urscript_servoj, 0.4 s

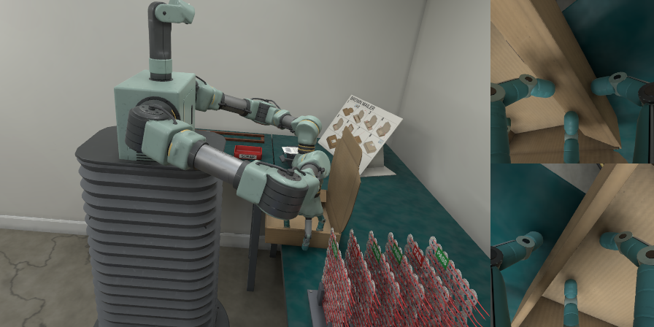R joints 79 29 -94 101 -134 102 132, 480 -121 18, 1 -4 -100, 1 100 -4, 76, tips 0 -46 147, 38 22 146, -42 22 147. L joints 69 34 -75 99 -132 102 118, 495 114 43, -1 -22 -98, 3 98 -22, 43, tips 0 32 136, 25 -15 134, -23 -15 134. Torso joints 340. Base. Camera 289 -1048 661, 0 91 -41, 100 3 7
servoj([1.3748, 0.5032, -1.6391, 1.7571, -2.3424, 1.7792, 2.2999]) # right
rq_move(119) # right
set_thumb([0.000, -0.046, 0.147]) # right
set_index([0.038, 0.022, 0.146]) # right
set_middle([-0.042, 0.022, 0.147]) # right
servoj([1.1988, 0.5938, -1.3004, 1.7332, -2.3081, 1.7862, 2.0656]) # left
rq_move(178) # left
set_thumb([0.000, 0.032, 0.136]) # left
set_index([0.025, -0.015, 0.134]) # left
set_middle([-0.023, -0.015, 0.134]) # left
set_torso([0.340])
set_base([0.000, 0.000, 0.0000])

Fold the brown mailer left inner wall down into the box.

servoj([1.3638, 0.4911, -1.6540, 1.7452, -2.3561, 1.7783, 2.3108]) # right
rq_move(104) # right
set_thumb([0.000, -0.047, 0.147]) # right
set_index([0.047, 0.035, 0.148]) # right
set_middle([-0.039, 0.022, 0.147]) # right
servoj([1.2769, 0.4967, -1.4539, 1.6610, -2.4242, 1.8841, 2.0829]) # left
rq_move(208) # left
set_thumb([0.000, 0.025, 0.130]) # left
set_index([0.017, -0.010, 0.129]) # left
set_middle([-0.017, -0.010, 0.129]) # left
set_base([0.000, 0.000, 0.0003])
